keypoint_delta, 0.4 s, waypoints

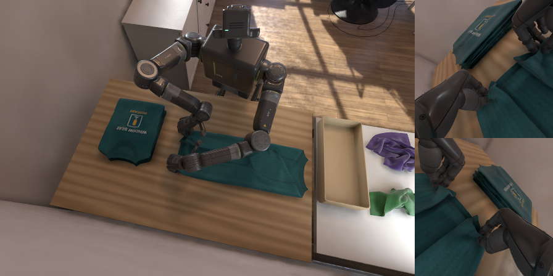R -126 1052 486, 0 100 -1, -99 0 -11, 2, tips 16 33 124, 21 50 125, 5 51 125, -13 47 122, -28 49 110. L -162 1052 316, 0 100 0, 93 0 -37, 0, tips 13 -40 125, 21 -51 126, 2 -50 125, -13 -47 121, -28 -49 110. Base. Camera 1070, -1 92 40, 100 1 0

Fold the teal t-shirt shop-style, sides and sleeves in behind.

R499497500496501500505501501t504537483i497478488m500491495r500500500l500500500 L500497499500500500500500500t507462479i498523489m503510495r500500500l500499500 B500500500
